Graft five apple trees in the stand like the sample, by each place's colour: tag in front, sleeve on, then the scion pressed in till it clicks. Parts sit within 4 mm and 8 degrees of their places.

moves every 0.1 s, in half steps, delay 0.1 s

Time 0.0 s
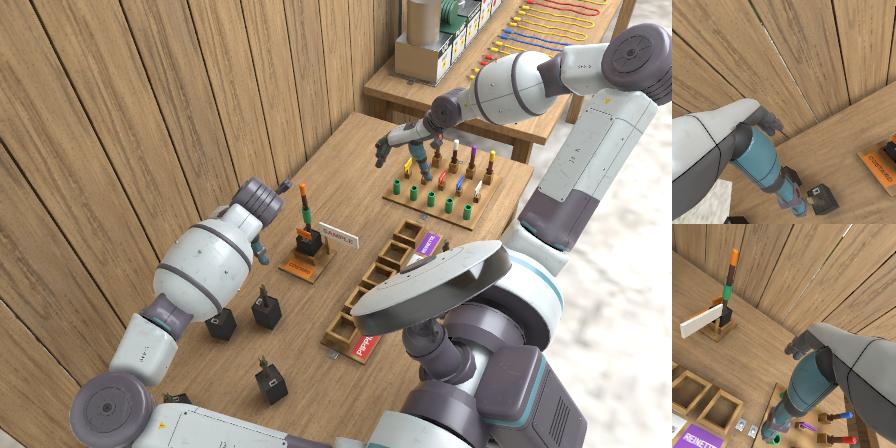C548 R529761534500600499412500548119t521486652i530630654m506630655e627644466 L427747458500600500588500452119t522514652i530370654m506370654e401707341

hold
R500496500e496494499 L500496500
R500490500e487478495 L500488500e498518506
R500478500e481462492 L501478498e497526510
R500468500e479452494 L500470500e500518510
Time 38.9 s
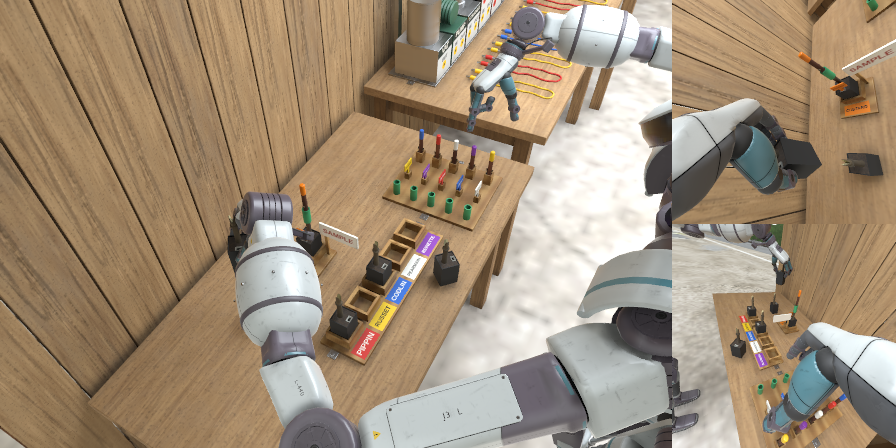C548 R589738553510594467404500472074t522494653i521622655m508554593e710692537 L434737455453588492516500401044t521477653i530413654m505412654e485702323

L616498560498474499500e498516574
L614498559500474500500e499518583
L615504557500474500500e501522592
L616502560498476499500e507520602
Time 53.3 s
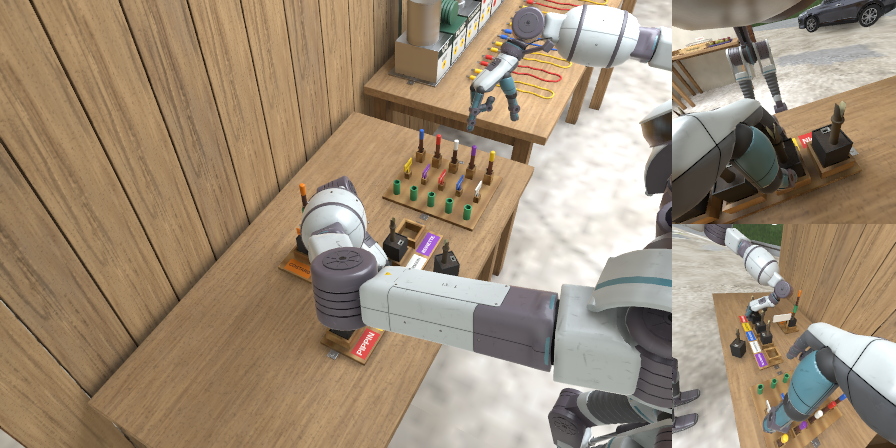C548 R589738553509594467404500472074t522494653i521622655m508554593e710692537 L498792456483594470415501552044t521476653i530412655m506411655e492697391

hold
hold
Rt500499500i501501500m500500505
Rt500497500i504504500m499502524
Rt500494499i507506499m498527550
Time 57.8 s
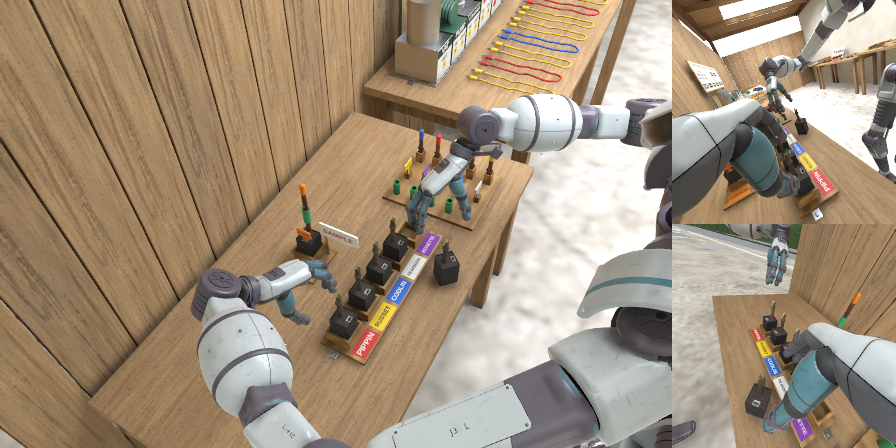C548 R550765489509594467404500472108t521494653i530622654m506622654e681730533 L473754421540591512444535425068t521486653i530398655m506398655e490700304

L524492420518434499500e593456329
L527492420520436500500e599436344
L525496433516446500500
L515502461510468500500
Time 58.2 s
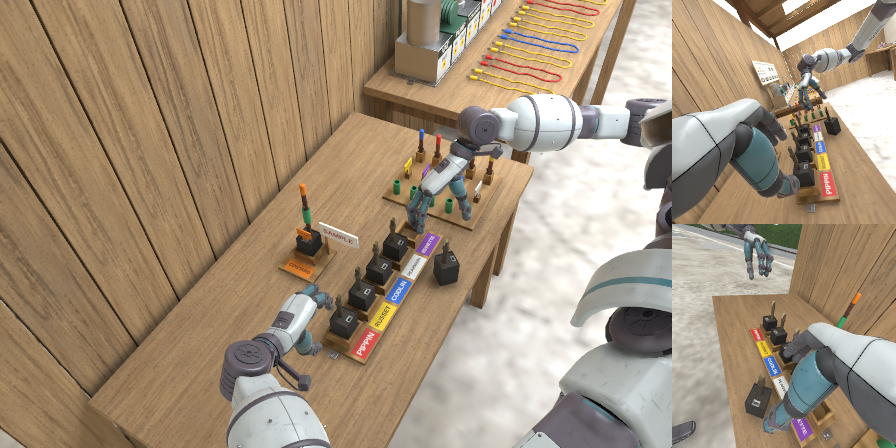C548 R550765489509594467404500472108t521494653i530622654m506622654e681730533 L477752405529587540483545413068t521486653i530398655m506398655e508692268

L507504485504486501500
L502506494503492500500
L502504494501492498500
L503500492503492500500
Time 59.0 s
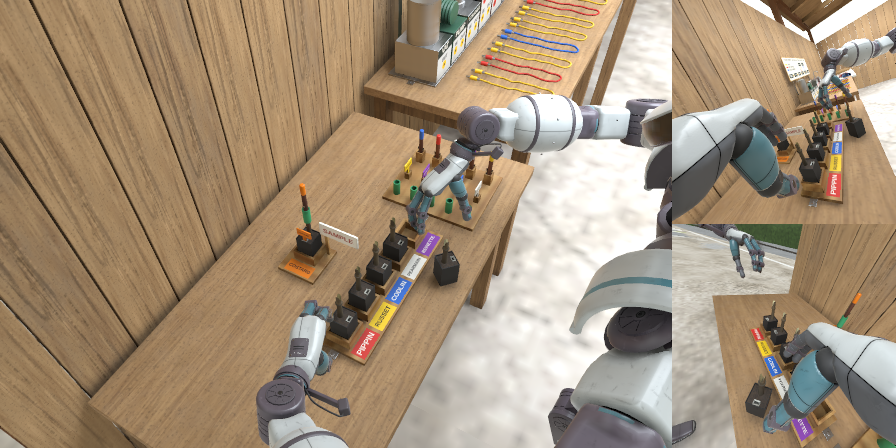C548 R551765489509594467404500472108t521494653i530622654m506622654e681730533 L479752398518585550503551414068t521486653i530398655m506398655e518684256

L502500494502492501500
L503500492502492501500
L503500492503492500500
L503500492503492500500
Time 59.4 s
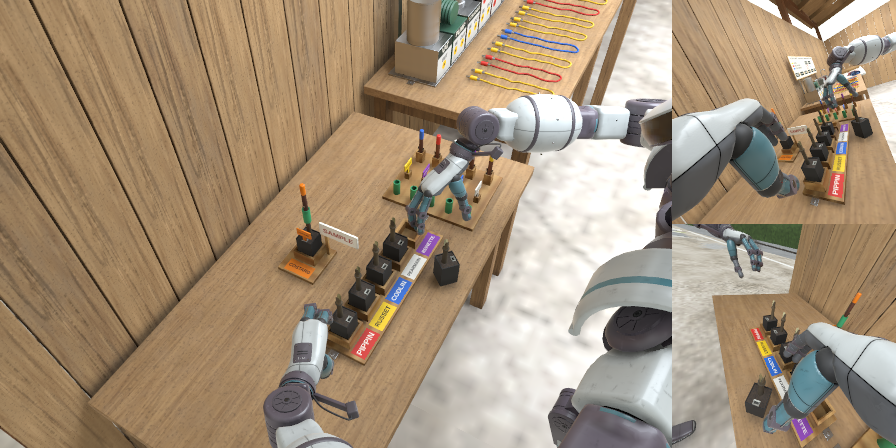C548 R550765489510594467404500472108t521494653i530622654m506622654e681730533 L479752397515584553508552415068t521486653i530398655m506398655e520682254

L503502492503492500500e514500488
L502502494502492501500e514504488
L503504492500494500500e513504490
L505504491e513506490
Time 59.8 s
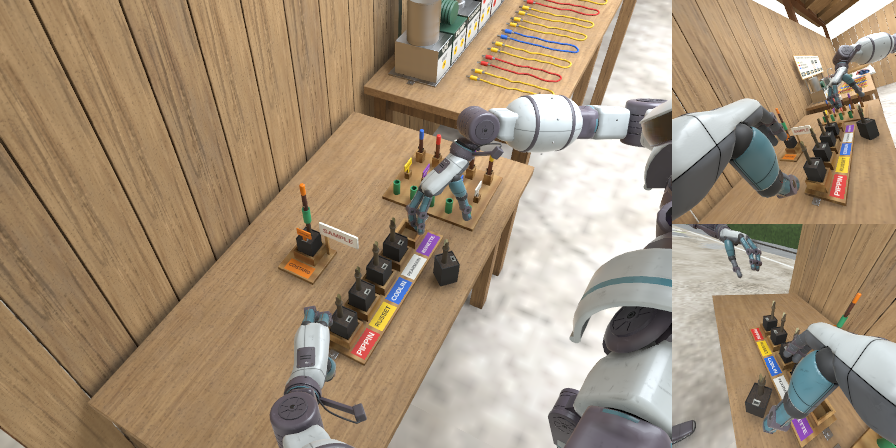C548 R550766489510594467404500472108t521494653i530622654m506622654e681730533 L480753396512583555513553416068t521486653i530398655m506398655e523681251

L503504490e512506491
L506514489501498498500e509504492
L503506490e509500492
L503510490e508504493
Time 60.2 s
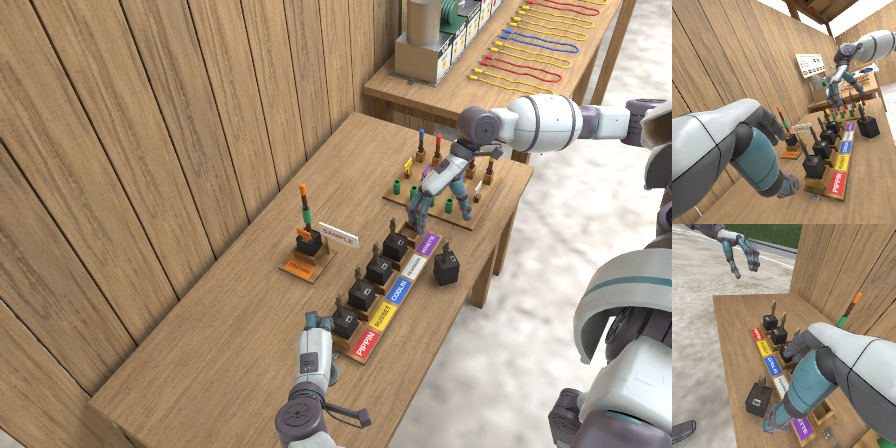C548 R550765489509594467404500472108t521494653i530622654m506622654e681730533 L481753394511583555515553417068t521486653i530398655m506398655e524682250

L503506490e511506493
L503510492e509512495
L501510496e508518496
L501512498e506520499
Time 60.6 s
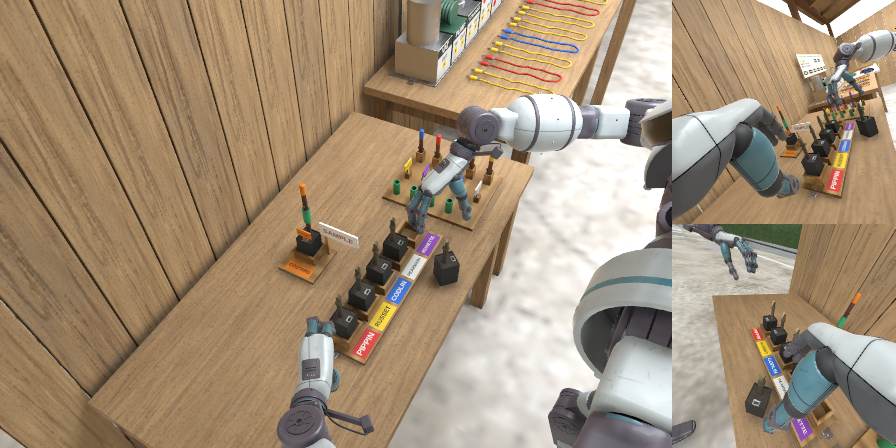C548 R550765489509594467404500472108t521494653i530622654m506622654e681730533 L481755392511583555515554417068t521486653i530398655m506398655e526683249

L499504502e504512498
L499502502e503510500
hold
hold
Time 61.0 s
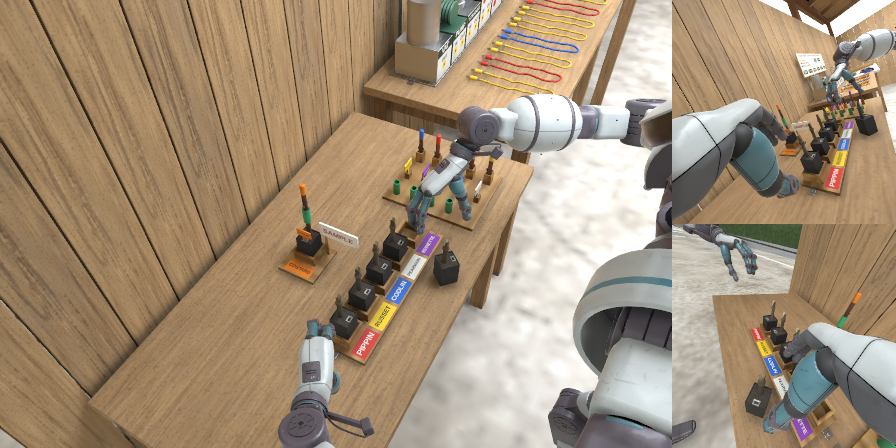C548 R551766489510594467404500472108t521494653i530622654m506622654e681730533 L481757392511583555515553417068t521486653i530398655m506398655e527687249

hold
R501504498i500499500m500499500
R501512496t500503500i500495500m500496500
R503526490t500506500i500492500m500492500
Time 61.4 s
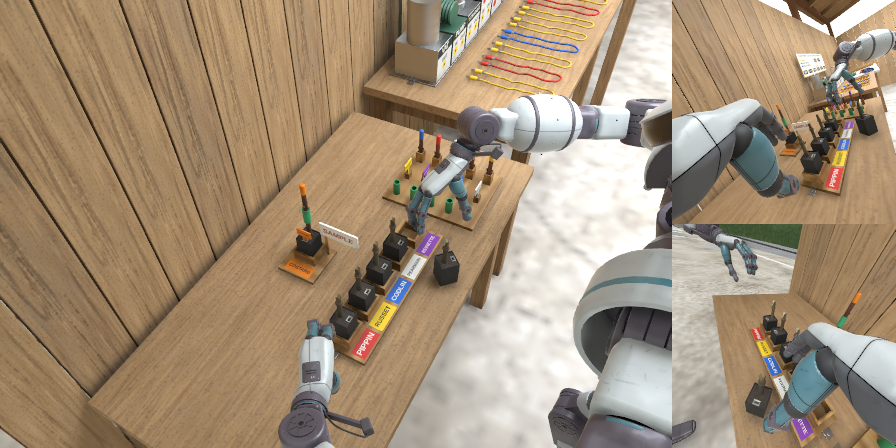C548 R551766489510594467404500472108t521494653i530622654m506622654e681730533 L481757392511583555515554417068t521486653i530398655m506398655e527687249

R506550479t500509500i500490500m500490500
R509572472t500510499i500489500m500489500
R510586467502500501500t500510499i500489500m500489500
R509586469t500510500i500489500m500489500
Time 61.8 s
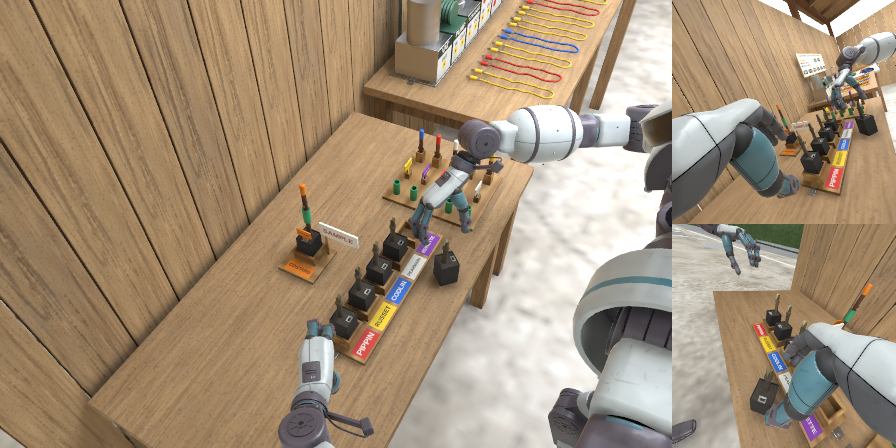C548 R552776485510594467404500472088t522503654i530611654m506612654e683734530 L481757392511583555515554417068t521486653i530398655m506398655e527687249

R507570475t500510500i500489500m500489500
R506552482t500511500i500489500m500489500
R504536488t500510500i500489500m500489500
R503526490t500510500i500490500m500489500
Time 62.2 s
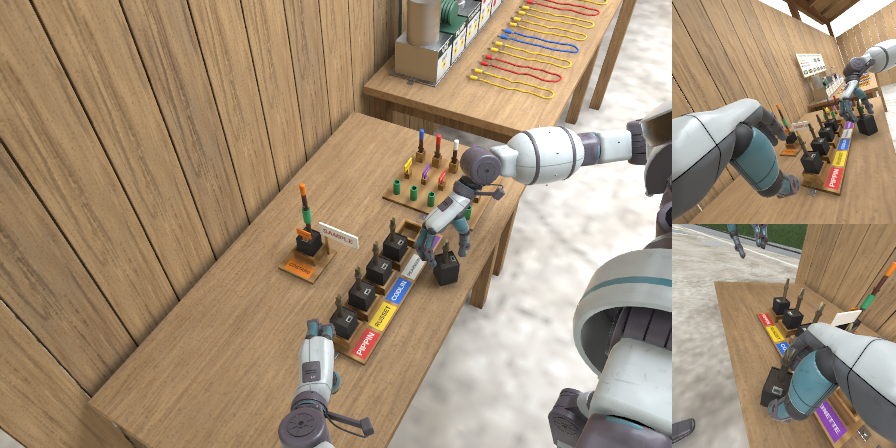C548 R553792479509594467404500472059t522517653i530595654m506596654e685740525 L481757392511583555515554417068t521486653i530398655m506398655e527687249

R502514494t500510500i500495500m500495500
R501506498t500509500i500501500m500496500
Rt500505499i500496499m500499499
Rt501513498i500489498m500495499
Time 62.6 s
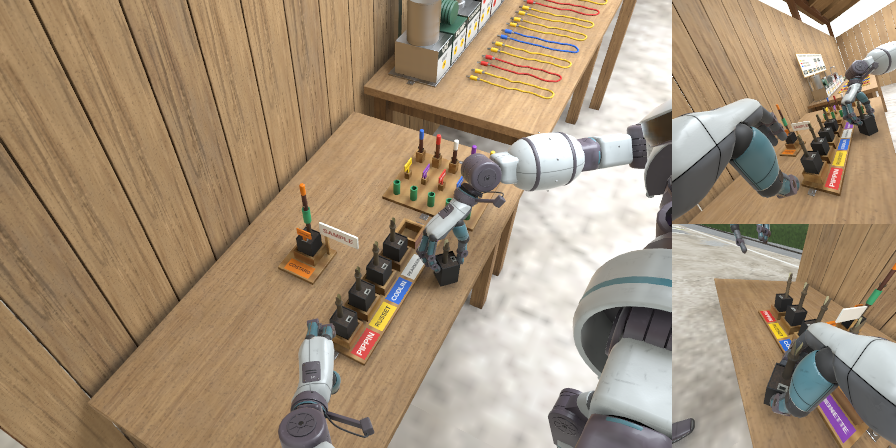C548 R554794478509594468404499472047t522523654i530591655m506590655e685741525 L481757392511583555515554417068t521486653i530398655m506398655e527687249

R500500500t501520496i500483497m500492498
R500490500i500485497
R499476502t501523495i499483496m500490497
R494450508
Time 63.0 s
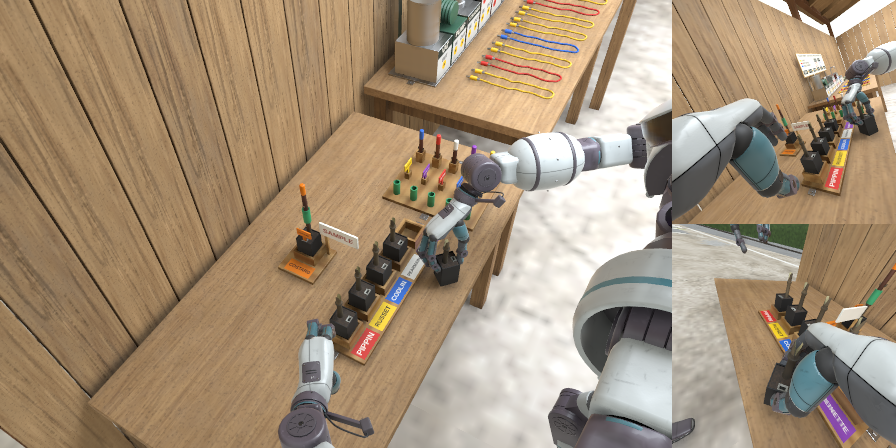C548 R554794478509594468404500472045t522523653i530588654m506589654e685741525 L481757392511583555515554417068t521486653i530398655m506398655e527687249

R490430515500506500500
R481414534500526500500t502524495m500491498
R471410551500548500500
R463418567499556502500
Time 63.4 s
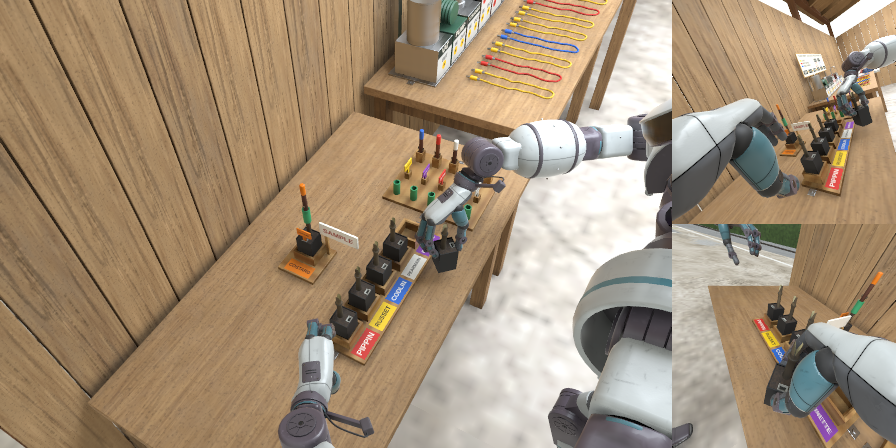C548 R551780482506594467402500480044t521523653i529588654m505588654e685736528 L481757392511583555515554417068t521486653i530398655m506398655e527687249

R456434579499556502500
R448464592500554500500
R445492596500552500500
R448520589500550500500
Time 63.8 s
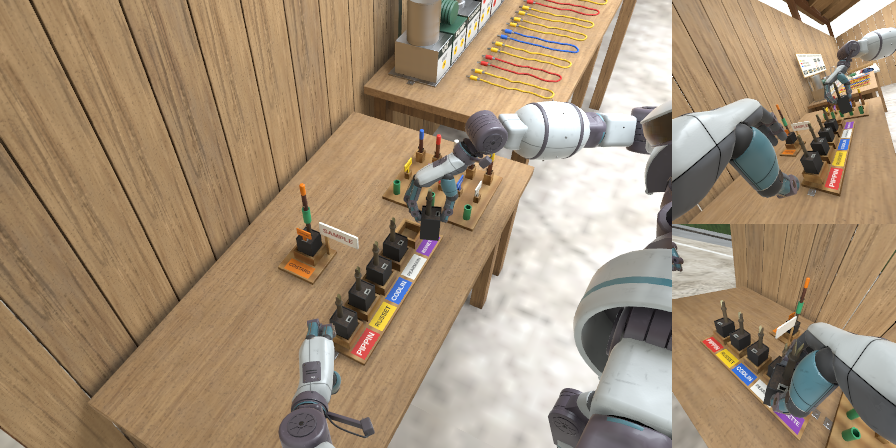C548 R540766501491594467403500525044t522523653i529588654m505588655e682735529 L481757392511583555515554417068t521486653i530398655m506398655e527687249

R459538572503544500500
R475548541503530500500
R491546518502514501500
R498534506
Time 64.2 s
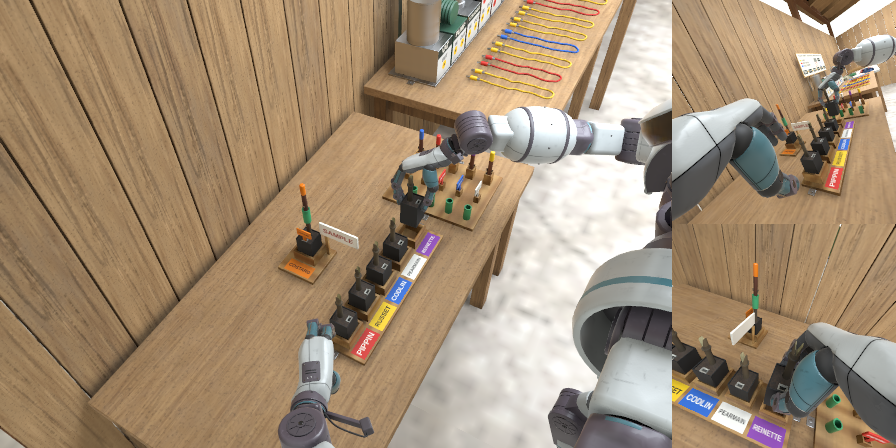C548 R532774514483594470413500550044t522523653i529588654m505588655e679742525 L481757392511583555515554417068t521486653i530398655m506398655e527686249

R499518502
R500510500503502500500
R501508498
Rt501524495
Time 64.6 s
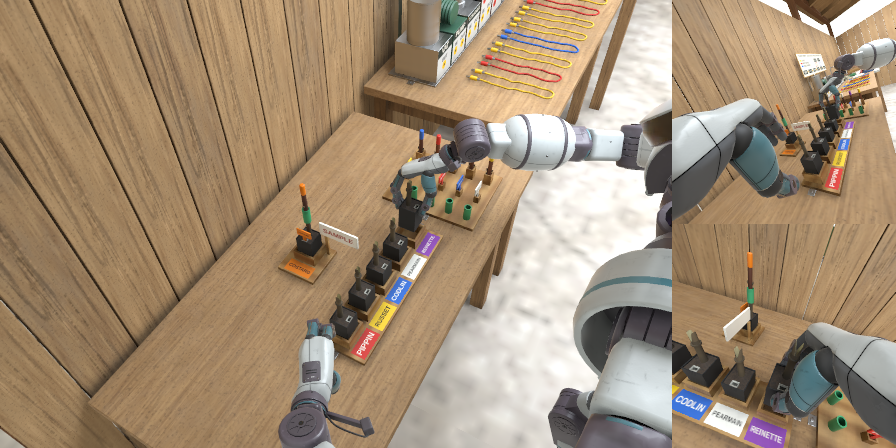C548 R532778515482594471414500551044t522523653i529588654m505588655e679743525 L481757392511583555515554417068t521486653i530398655m506398655e527687249

hold
hold
R497508500501498498500
R496518499501496496500
R498532499
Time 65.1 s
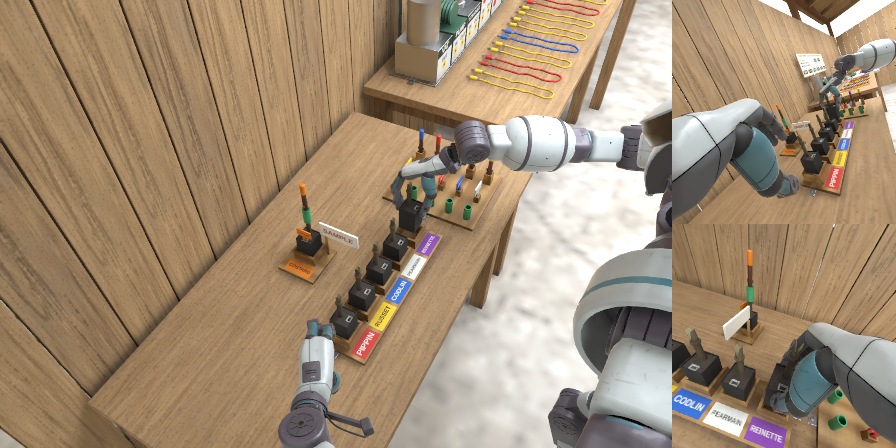C548 R532779515483594471414500551044t521523653i529588654m505588655e679743524 L481757392511583555515554417068t521486653i530398655m506398655e527687249

R500540500
R503546500
R502542501e505508494
R501532498
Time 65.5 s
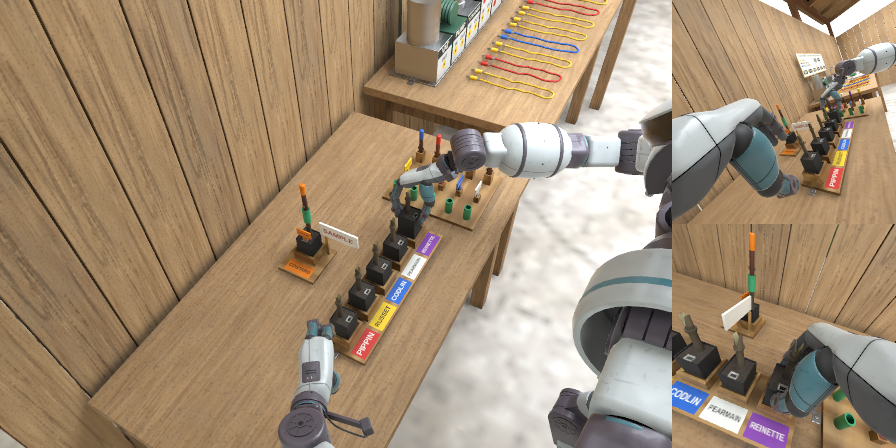C548 R532788515484595471413501550044t521523653i529588654m505588655e679746522 L481757392511583555515554417068t521486653i530398655m506398655e527686249

R501520498
hold
hold
hold
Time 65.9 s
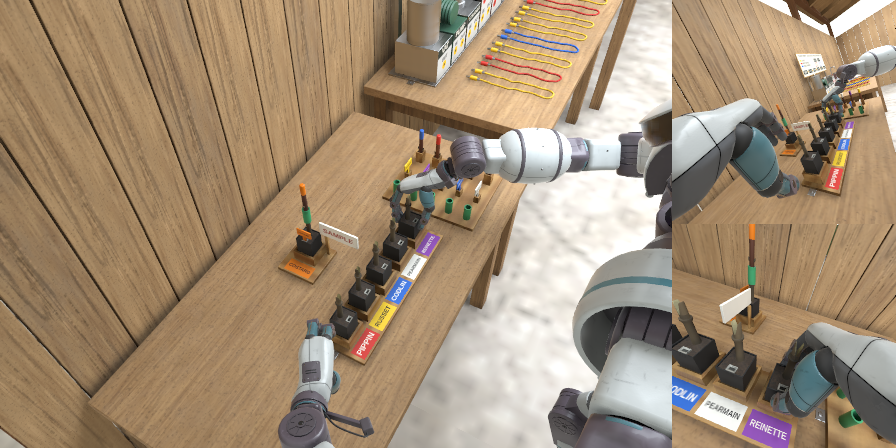C548 R532791514484594471413500550044t521523653i529588654m505588655e679746522 L481757392511583555515554417068t521486653i530398655m506398655e527686249

hold
Rt500512498i500492499m501495499
Rt500501500i500500501m500499500
Rt500499500i500501500m500501500
hold
Rt500499500i500500499m500501500
Ri500501500m500501500
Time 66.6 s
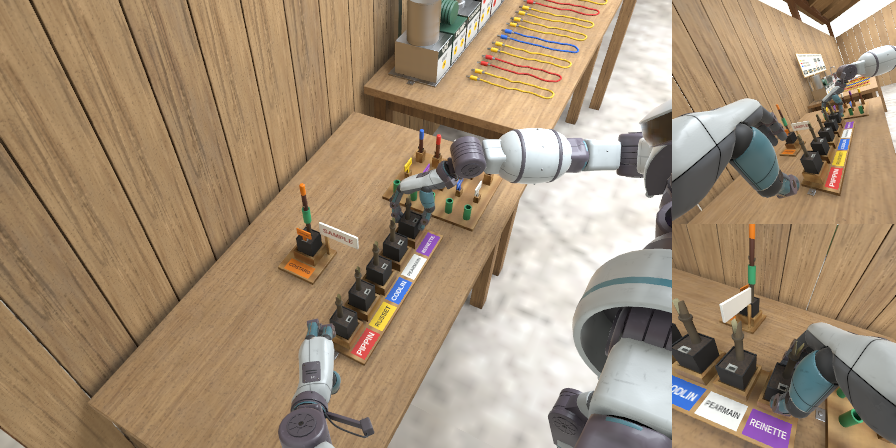C548 R532791514484594471413501550048t521522653i529590655m505590655e679746522 L481757392511583555515554417068t521486653i530398655m506398655e527686249

R500500500t500495500i500505500m500505500
Rt500493500i500510500m500511500
R500498500t500492500i500512500m500512500
R500496500t500495500i500508500m500508500
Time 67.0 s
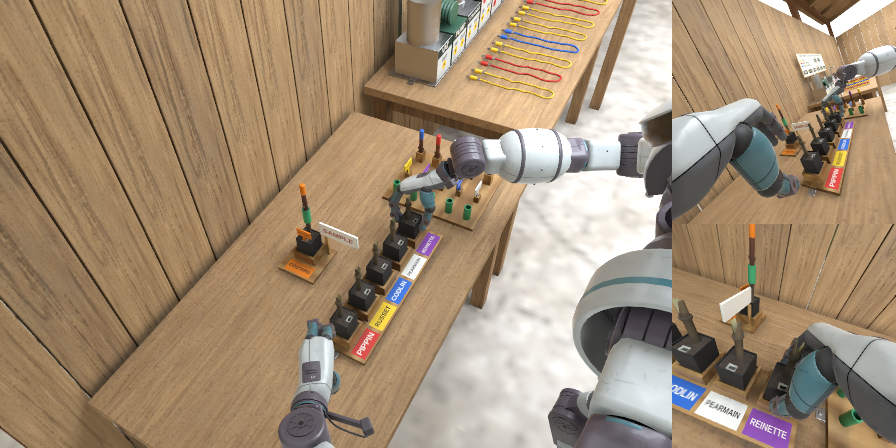C548 R532792514484594471413501550060t521516653i529597655m505598655e679746522 L481757392511583555515554417068t521486653i530398655m506398655e527686249

R502484504t500498500
R504470508
R509444517
R513418525
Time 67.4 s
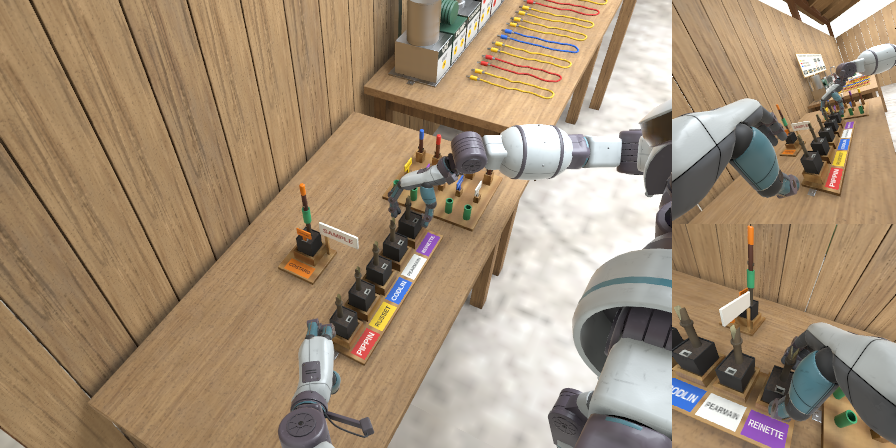C548 R532787515484594471413501550069t521513653i529602655m505603655e679745523 L481757392511583555515554417068t521486653i530398655m506398655e527686249

R514392531
R515386530
R511388524
R509402515
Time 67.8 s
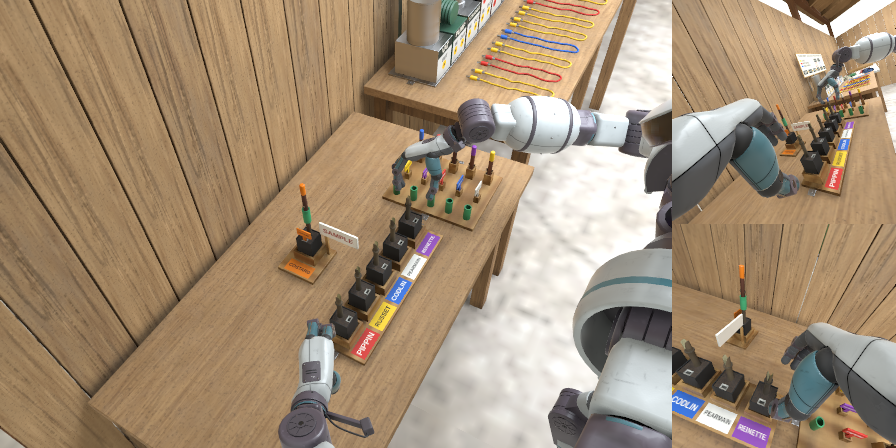C548 R536765522484595472413501550069t521513653i529602655m505603655e681736529 L481757392511583555515554417068t521486653i530398655m506398655e527686249

R504430508
R500456503
R500482500
R500494500
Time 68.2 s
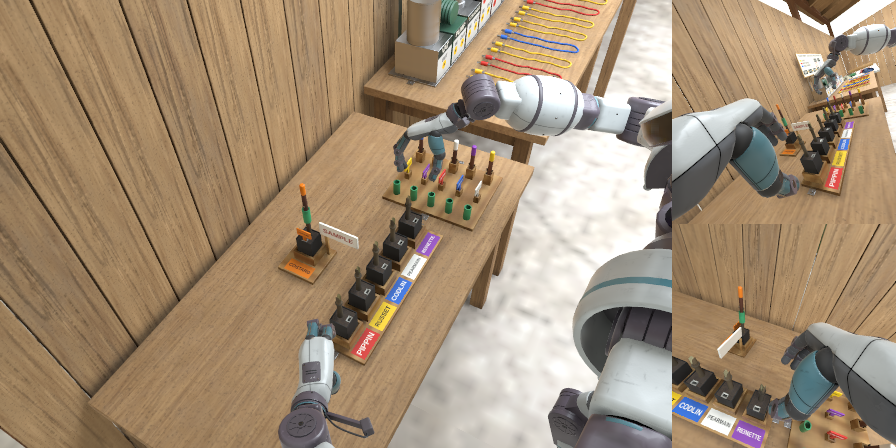C548 R537751523484595472413501550069t521513653i529602655m505603655e680729533 L481757392511583555515554417068t521486653i530398655m506398655e527686249

hold
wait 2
Rt500498500i499504501m501494498
Rt500489501i497513501m501477487
Rt500480500i494518500m502460466
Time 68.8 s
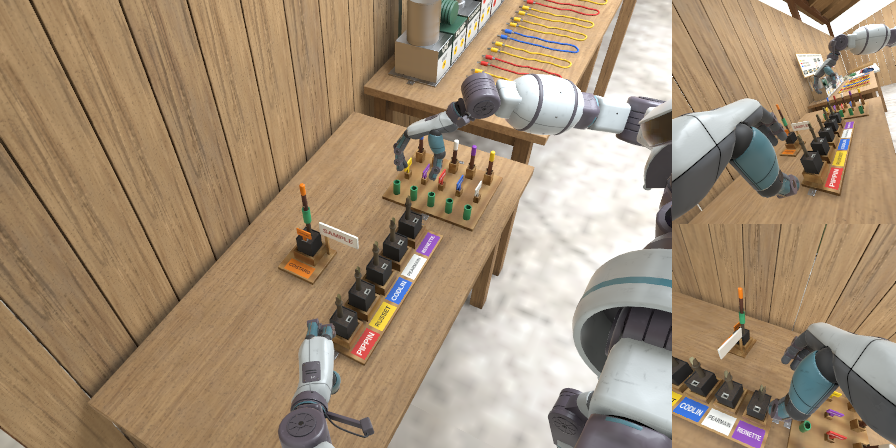C548 R537751523485595471413501550070t521510654i528607656m506595652e680729533 L481757392511583555515554417068t521486653i530398655m506398655e527686249

Rt500477498i493522497m502459451
Rt500483498m504475453
Rm502492472
Rm500497491
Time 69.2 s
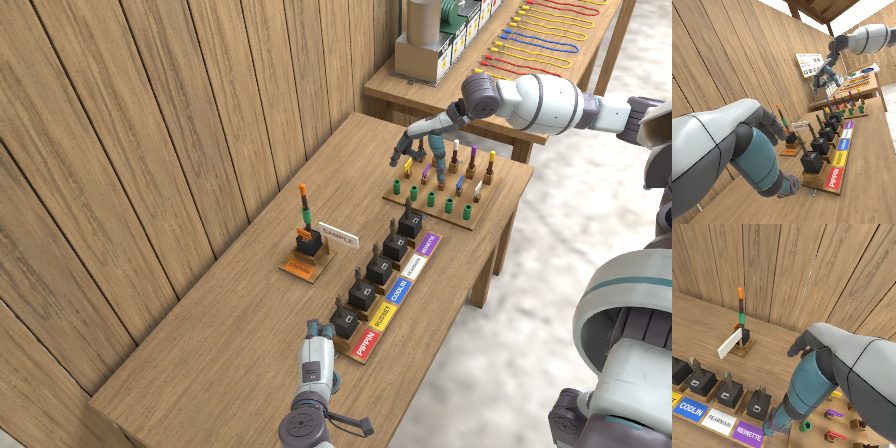C548 R537751523485595471413501550084t521487652i522629653m509555597e680730533 L481757392511583555515554417068t521486653i530398655m506398655e527686249

Rm500500496
hold
R500502503502498501500t500508501i500490502
R504504508504492501500t500511501i500487502
R509510515508482499500t500513501i500485501
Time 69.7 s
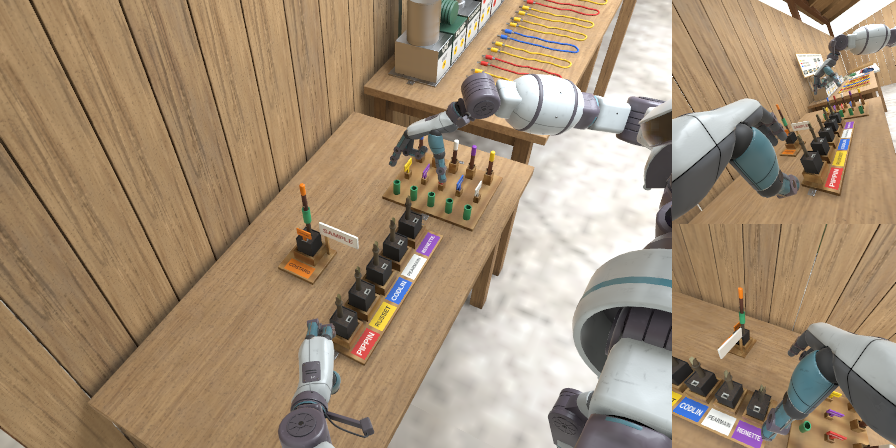C548 R537751523484595472413500549083t521488652i522627653m509555593e680729533 L481757392511583555515554417068t521486653i530398655m506398655e527686249

R515518527517468498500t500512500i500488500
R522526537524456496500t500511500i500495500
R527532544528446497500t500506500i500495500
R528534545531442496500i500498500
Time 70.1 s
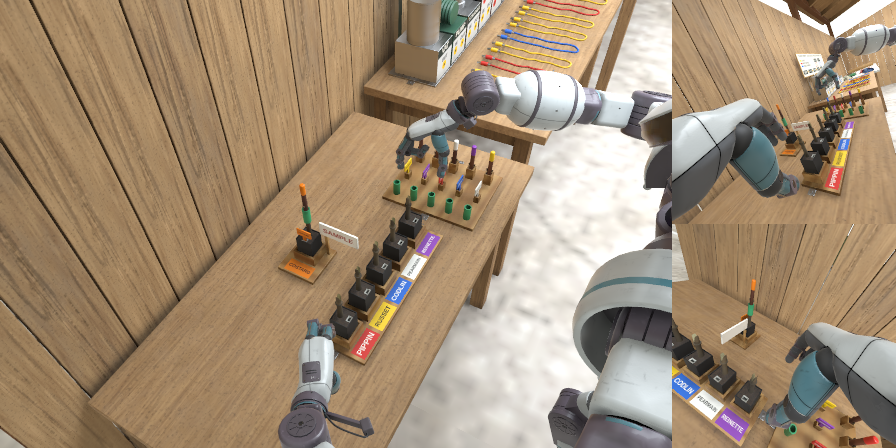C548 R540755529492598480404497529058t521504653i522611654m509555593e683725535 L481757392511583555515554417068t521486653i530398655m506398655e527686249

R529532543534440496500t500506500i500492500m500500499
R531534545534438499500t500501500i500498500m500499500
R535538550532438505500t500503500i500496500
R539544554528438509500i500501500
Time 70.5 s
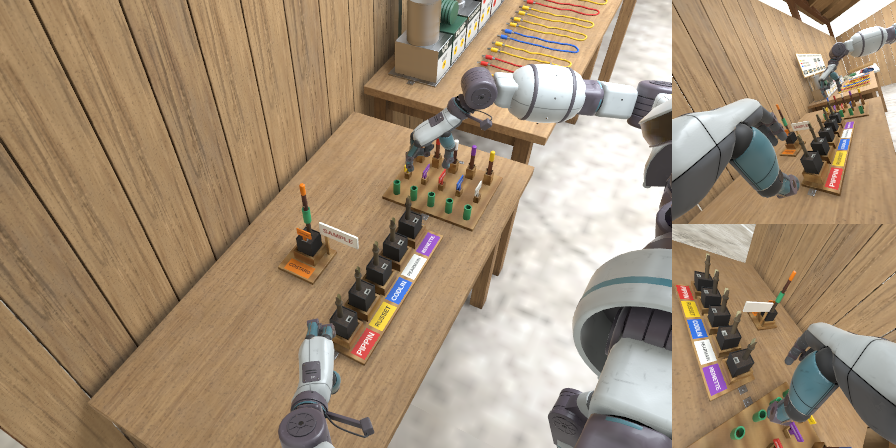C548 R547764541497600505402498478050t522509653i522605654m509554593e687719537 L481757392511583555515554417068t521486653i530398655m506398655e527686249

R542544556527440514500
R541542555526440518500
R541540552527440521500m500501500
R534538547525440520500
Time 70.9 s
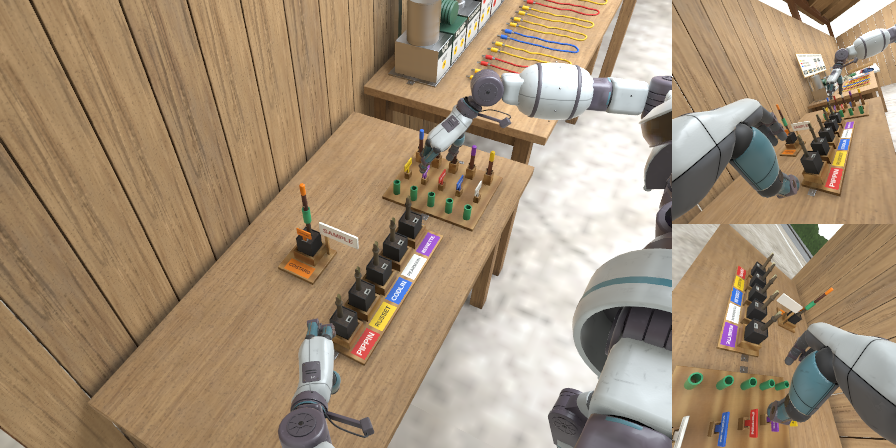C548 R554772552482597519418496442050t522510653i522606654m509554593e693717536 L481757392511583555515554417068t521486653i530398655m506398655e527686249

R529538541525446517500
R523538533520458513500
R517540524511476506500e499510494
R510536516e497508498
